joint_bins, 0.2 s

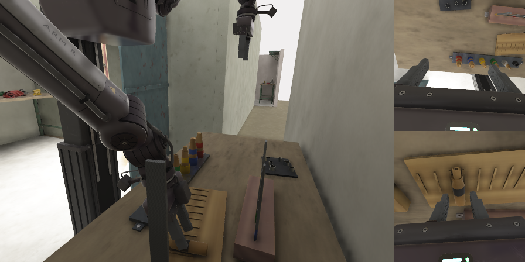R joints 49 51 -114 99 -9 -40 -77, 369 -201 51, 37 6 -93, -17 99 0, 38. L joints -27 125 31 124 -70 25 146, 398 291 449, 0 0 -100, 0 -100 0, 110. Torso joints 931. Base. Camera 505 -512 379, -33 90 -28, 94 34 2

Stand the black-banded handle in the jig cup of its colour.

124 122 127 119 132 131 127 87 128 128 128 128 128 128 128 255 128 128 128 128
